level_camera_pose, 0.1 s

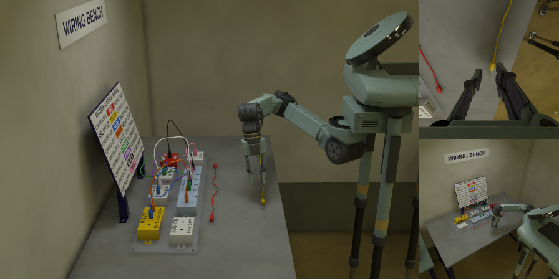R 150 788 1568, 9 97 -23, 99 -8 6, 28. Base. Camera 877, -1 37 93, 100 3 0
R537697642509597477599492506028 B500500500

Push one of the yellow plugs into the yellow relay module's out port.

R540701639507593464599490494028
